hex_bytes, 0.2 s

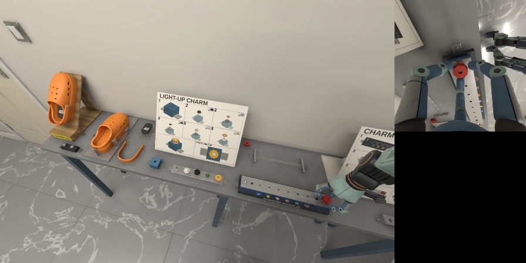R 516 667 226, 0 100 -1, -86 0 -51, 36, tips 0 -26 146, 22 13 146, -23 13 146. Base. Camera 730, 0 76 65, 100 0 0

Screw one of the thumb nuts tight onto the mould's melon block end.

8008008008008017E3BF3800800800800800800800800800800800800
